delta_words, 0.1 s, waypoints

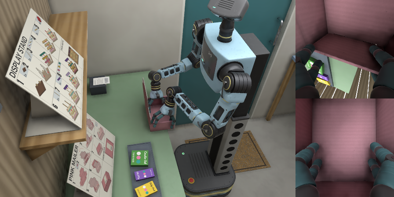R 35 1223 1131, 7 89 -46, -99 0 -16, 96, tips 19 -56 131, 19 56 131, -19 57 131, -19 -57 131. L 59 1188 976, -29 91 -31, 91 36 19, 102, tips 16 55 131, 19 -63 129, -19 -56 131, -19 56 131. Base. Camera 2068, -2 70 71, 100 2 0

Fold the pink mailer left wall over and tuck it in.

R right 2 down 7 tipaway 0 open 1t500499500i500500500m500485503r500511503 L left 7 down 5 near 9 tipright 2 close 10t499509498i500512505m500497500r500507499 B500500500
